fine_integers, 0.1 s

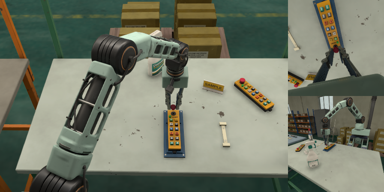R 548 -297 92, 0 0 -100, -1 100 0, 22. Base. Camera -329 -241 1085, 68 5 -73, 4 -100 -3
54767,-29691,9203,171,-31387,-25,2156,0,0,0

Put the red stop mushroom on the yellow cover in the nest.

54944,-29910,7703,51,-31389,87,2000,7,0,0
